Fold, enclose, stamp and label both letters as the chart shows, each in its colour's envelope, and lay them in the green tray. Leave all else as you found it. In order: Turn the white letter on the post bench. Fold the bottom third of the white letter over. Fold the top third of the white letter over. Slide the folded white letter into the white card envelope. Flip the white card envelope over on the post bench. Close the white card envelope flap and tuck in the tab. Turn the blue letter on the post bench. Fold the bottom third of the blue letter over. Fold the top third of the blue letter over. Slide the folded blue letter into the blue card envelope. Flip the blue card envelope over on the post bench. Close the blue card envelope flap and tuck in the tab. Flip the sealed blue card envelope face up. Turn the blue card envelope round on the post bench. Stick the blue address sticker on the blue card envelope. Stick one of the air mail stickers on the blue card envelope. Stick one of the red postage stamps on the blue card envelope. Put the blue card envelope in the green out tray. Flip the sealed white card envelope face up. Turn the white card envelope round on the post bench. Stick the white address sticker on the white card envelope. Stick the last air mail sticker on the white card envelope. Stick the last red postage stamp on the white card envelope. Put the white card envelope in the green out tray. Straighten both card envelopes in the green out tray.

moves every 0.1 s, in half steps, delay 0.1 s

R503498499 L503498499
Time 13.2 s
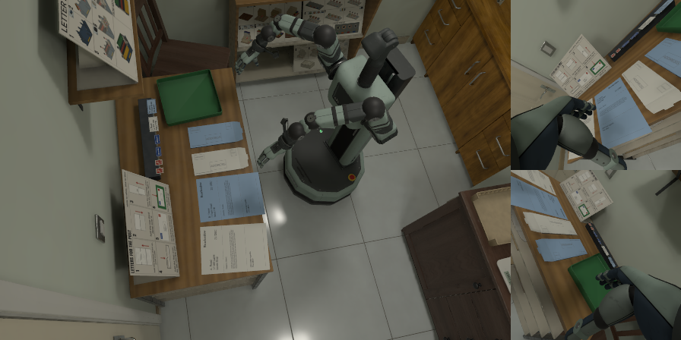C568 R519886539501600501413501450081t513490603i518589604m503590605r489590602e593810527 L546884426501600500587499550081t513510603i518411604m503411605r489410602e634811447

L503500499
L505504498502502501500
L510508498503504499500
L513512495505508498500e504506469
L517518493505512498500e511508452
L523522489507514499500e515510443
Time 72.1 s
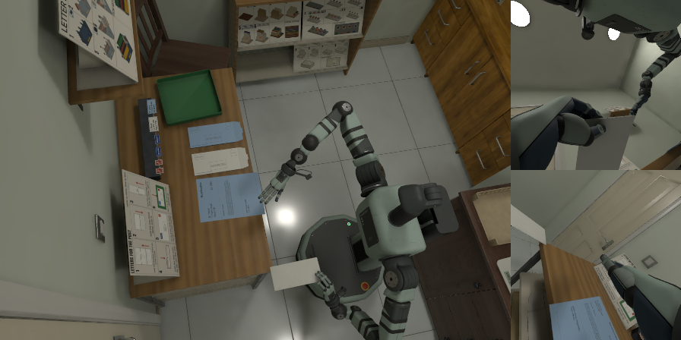C568 R552906392478594474438466430025t547587563i522620581m503629586r486619585e623866476 L607931310435501576501600499000t513460602i519449605m505450604r492464547e668914239

L541496477e539490495
L524498487e522496499
L511498495502500500500
hold
hold
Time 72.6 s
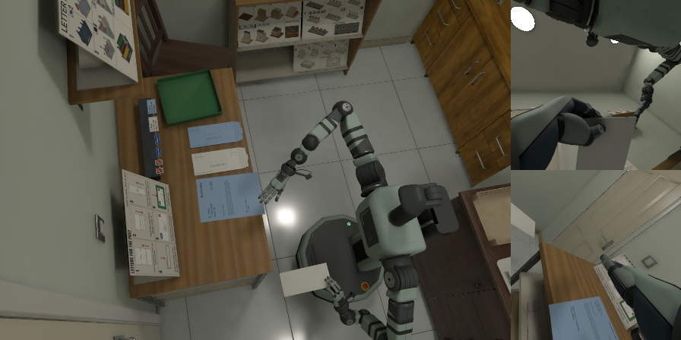C568 R552906392478594474438466430025t547587563i522620581m503629586r486619585e623866476 L612930306435500576500600500000t513460602i519449605m505450604r492464547e674912239

hold
B500498500
B499490500
B497480501
B496469501
B495460501
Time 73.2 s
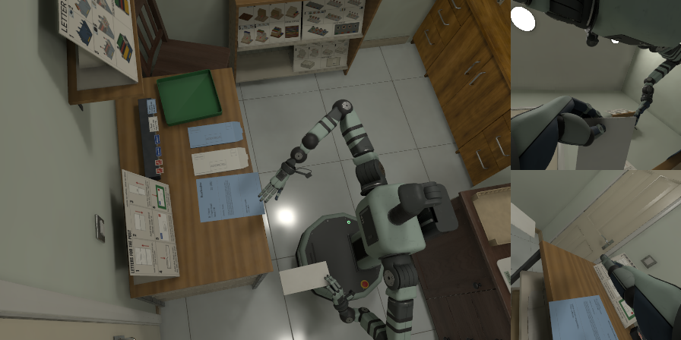C568 R552906395478594474438466429025t547587563i522620581m503629586r486619585e622866480 L612931309435500576500600501000t513460602i519449605m505450604r492464547e674912243

B494452502
B493445502
B493439502
B493436502
B492435503
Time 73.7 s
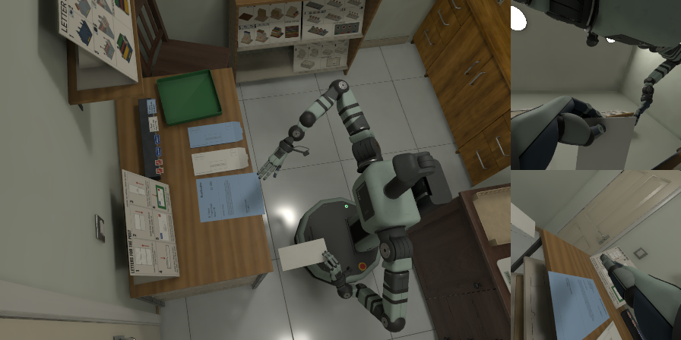C568 R550906423478594474438466429025t547587563i522620581m503629586r486619585e620866507 L611930337435500576500600500000t513460602i519449605m505450604r492464547e673912270

B492434503
B492435502
B492438502
B493444502
B494451502
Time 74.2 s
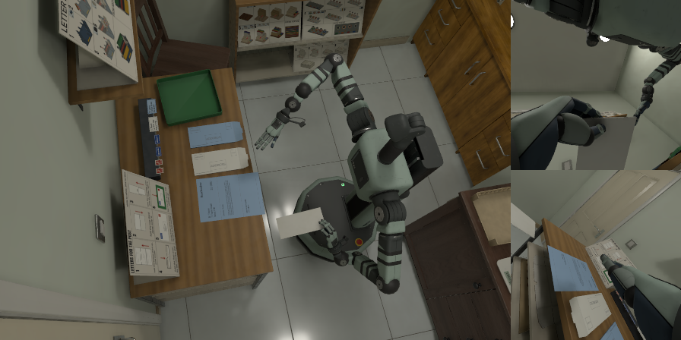C568 R547906457478594473439466429025t547587563i522620581m503629586r486619585e616866542 L609930372434500575500600500000t513460602i519449605m505450604r492464547e672912306

B495459501
B496468501
B497478501
Lt500493497i500505498m500503499 B499488501
hold
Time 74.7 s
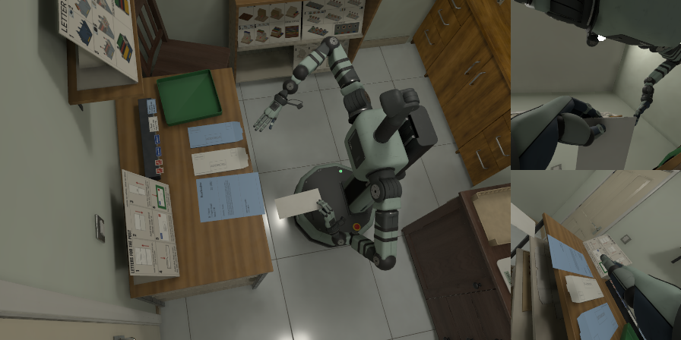C568 R545906478479594473439466428025t547587563i522620581m503629586r486619585e614866562 L607930393433500575500600500000t513460602i519449605m505450604r492464547e671912326

hold
hold
hold
hold
hold
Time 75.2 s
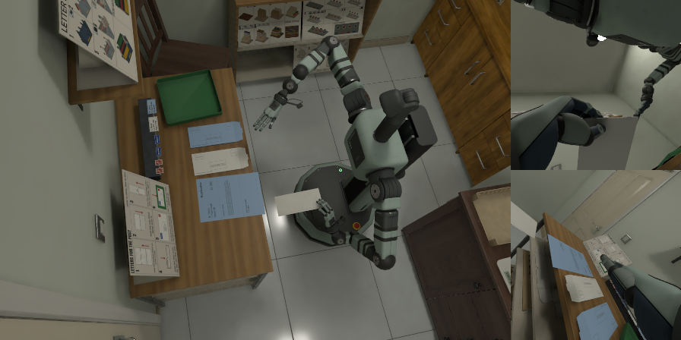C568 R545906478478594473439466428025t547587563i522620581m503629586r486619585e614866563 L607930393433500575500600500000t513460602i520449605m506450605r492464547e670912327

hold
hold
R489506494
R471516488502498498500
R452526481504496499500
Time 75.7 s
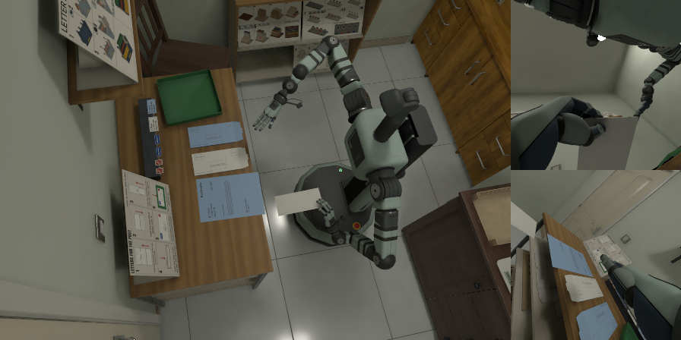C568 R544907477478594473439466428025t547587563i522620581m503629586r486619585e613866562 L607930393433500575500600500000t513460602i520449605m506450605r492464547e670912327

R439532473505494497500
R430538469505494497500
R426538469506496499500
R426540469506496499500
R428540467505494497500 Lm499505498
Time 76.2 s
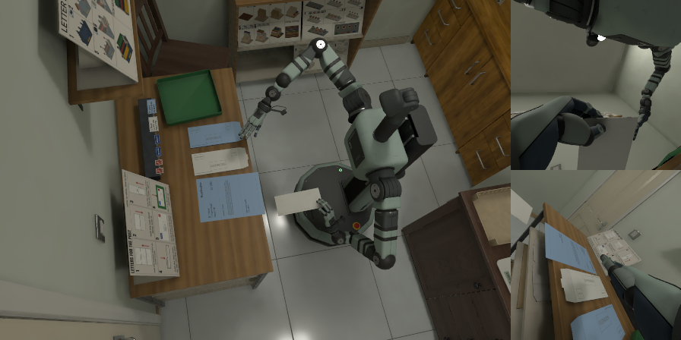C568 R525917470483596477442472423025t547587563i522620581m503629586r486619585e592857546 L607930393433500575500600500000t513460602i520449605m506450605r492464547e670912327

R426540467505494497500
R426538469504496499500
R428542469504496499500
R433548472504496499500
R445554476504496499500
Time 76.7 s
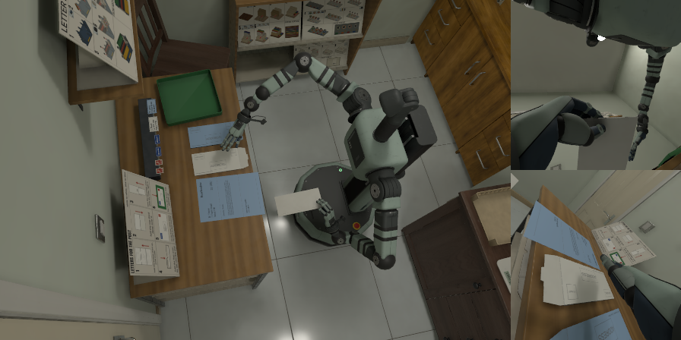C568 R506928462487597481445477420025t547587563i522620581m503629586r486619585e579860530 L607930393433500575500600500000t513460602i520449605m505450605r492464547e670912327

R456554481
R470542487
R481528493
R492514497502500500500
hold
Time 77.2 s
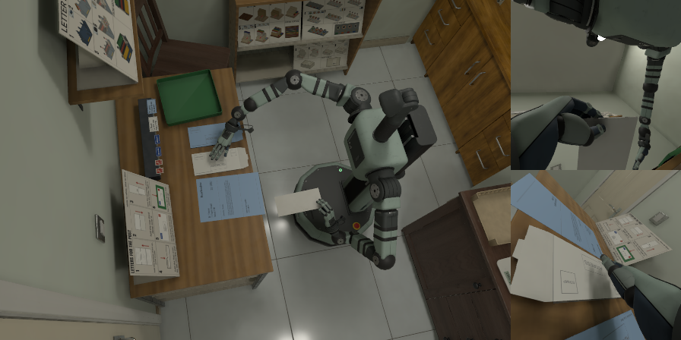C568 R495941457489598482446479418025t547587563i522620581m503629586r486619585e571871514 L607930393433500575500600500000t513460602i520449605m505450605r492464547e670912327

hold
hold
hold
R502510502
R502524502
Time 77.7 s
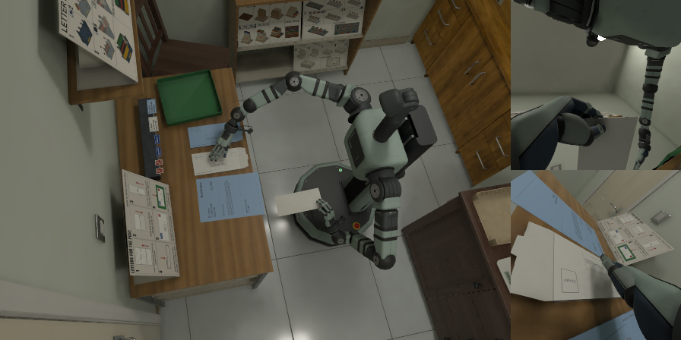C568 R495942457489598483447480418025t547587563i522620581m503629586r486619585e571871514 L607930393433500575500600500000t513460602i520449605m505450605r492464547e670912327

R502532502
R506530503
R514524504
R527520508e505510521
R543516510
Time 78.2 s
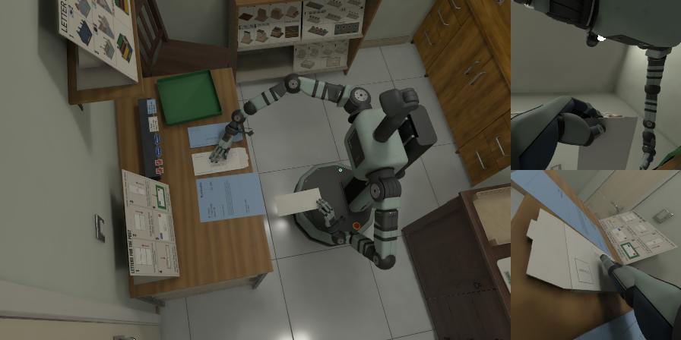C568 R497948457487598482447478418027t547587563i522621580m503631583r485622582e572875516 L607930393433500575500600500000t513460602i520449605m505450605r492464547e670912327

R555514514r501500499
R560512517i501498502r501499500
R562512515503498496500m502497504r501497503
R564512516i501497503m502496505r501499500
R562510515m502495506r502497502
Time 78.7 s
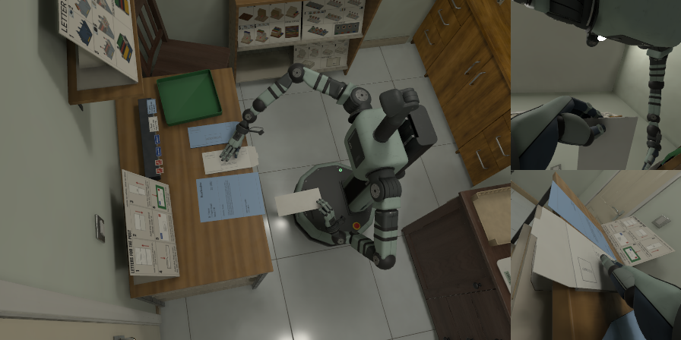C568 R511948460487597481447477419027t547587563i522622580m503632583r484622581e577871528 L607930393433500575500600500000t513460602i520449605m505450605r492464547e670912327

R558508515m502494506r501499499
R551504513r502496502
R533488511i501497503m502495506r501497501e513490520
R517470507i501497504m502495505r501498499
R511456510500500500500i500500501m501495505r500499500
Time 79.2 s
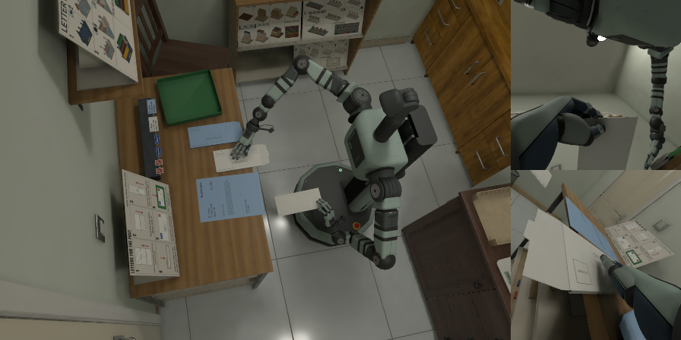C568 R521946463488598482447478418024t547587563i523619582m504628587r486619582e581868535 L607930393433500575500600500000t513460602i520449605m505450605r492464547e670912327

R515448518493498505500i499502499m499500500r499501501
R530450543486496514500m499503497r499502501
R541452563479496521500r499501501
R548452572474496523500i500501498m499502498r500501500
R550454574472494524500
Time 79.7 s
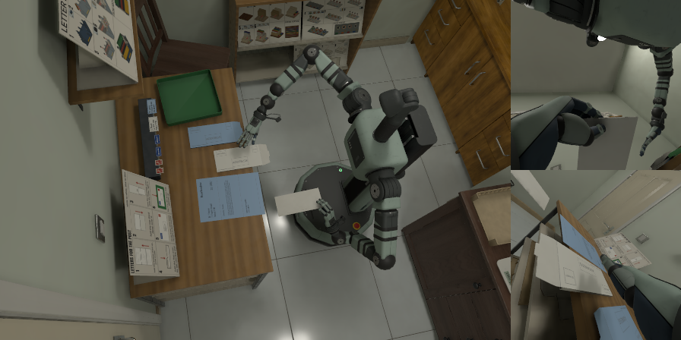C568 R529932474475591468453460421024t547587563i522621582m504628586r485621582e598868554 L607930393433500575500600500000t513460602i520449605m505450605r492464547e670912327

R547458567474494523500
R540464560477496521500i500501499r500500499
R530472545482496515500i500502498r500501498
R520480529488498510500i500501498
R510490514i500502498r500501499
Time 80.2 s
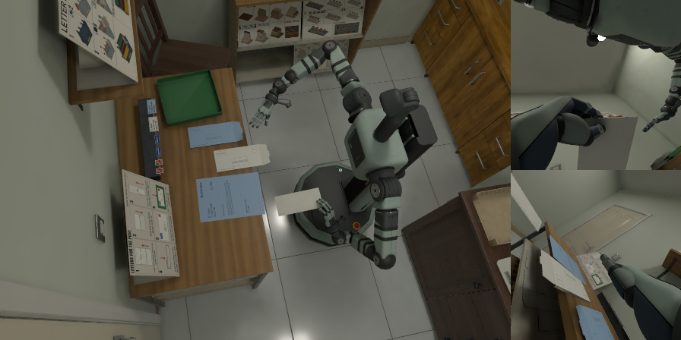C568 R537923488462578451465438429025t547587563i522621581m503628586r485621583e619877565 L607930393433500575500600500000t513460602i520449605m505450605r492464547e670912327

Ri500501499r500502498
Ri501500500r500501498
Ri500499501r500502498
Rr500500499
Rt509493504i499497504m500498502r500499500
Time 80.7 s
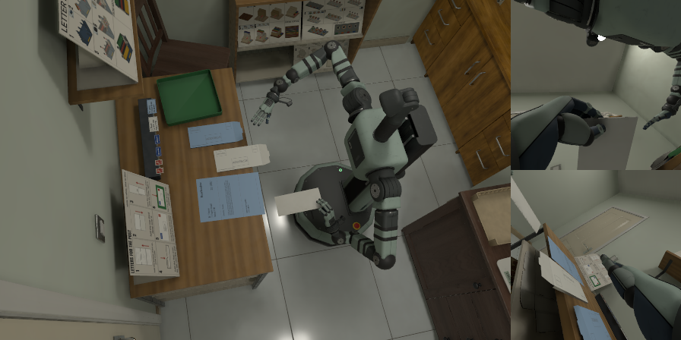C568 R538922488462578450465438430025t547587563i523621581m503628586r485622581e620877566 L607930393433500575500600500000t513460602i520449605m505450605r492464547e670912327

Rt519472517i498487513m500490509r501494506
Rt512447532i496478518m500478515r502489510
Rt484427538i496476517m500471515r503477517
Rt452425527m500474511r503477515
Rt456448512i499488506m500483505r502481510
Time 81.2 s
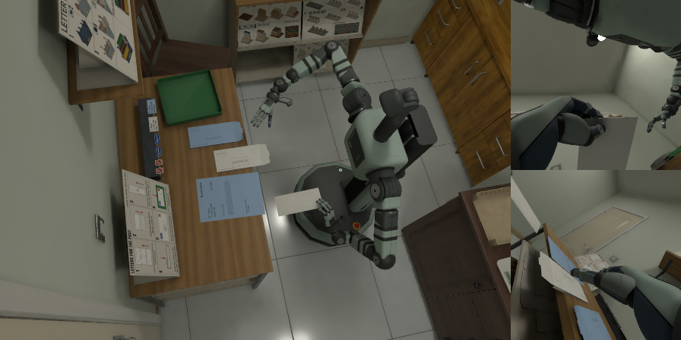C568 R538922488462578450465438430067t546518603i518596601m504600603r488602597e619877566 L607930393433500575500600500000t513460602i520449605m505450605r492464547e670912327

Rt468472500m500490502r501488505
Rt488488497
Rt493495498
R505502497497498504500t497505500i500497501m500497500r500497500
R510516489488496512500t498510501i500494501m500494500r500494500
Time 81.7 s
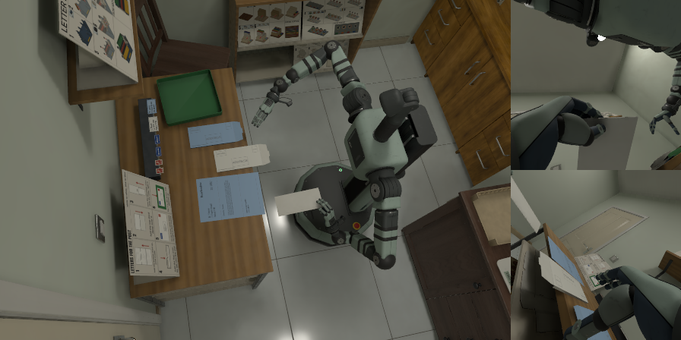C568 R538923488461577450466437430081t513491603i518589604m504590605r489589602e619877566 L607930393433500575500600500000t513460602i520449605m505450605r492464547e670912327

R513530484479496519500t499513501i500491501m500491500r500491500
R515538480472494526500t500512500i500490500m500489500r500490500e447512476
R518544476469494530500t500512500i500490500m500489500r500489500e427532461
R520548473467494532500t500512500i500489500m500488500r500489500e417560447
R521548469465492533500t500512500i500489500m500488500r500489500
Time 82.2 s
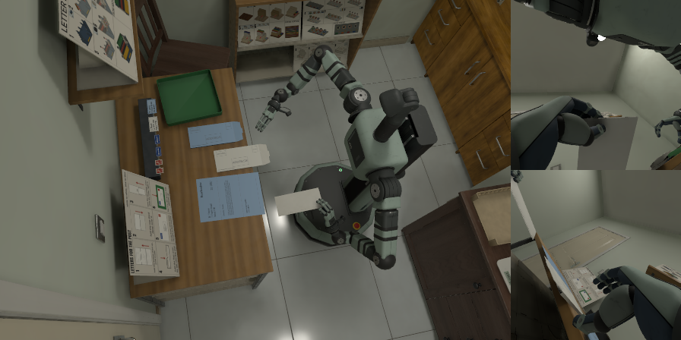C568 R541932482449552431487416447052t513509604i518574605m504574605r489575602e604884558 L607930393433500575500600500000t513460602i520449605m505450605r492464547e670912327

R517548464465492533500t500506500i500489500m500488500r500489500
R507538454472494526500t500504500i500495500m500490500r500490500e464612428
R493524448481496517500t500503500i500495500m500495500r500495500e486588443
R483510453491500509500t500499500i500499500m500501500r500496500e492554460
R476502456t501509498i500494499m500499499e492528473
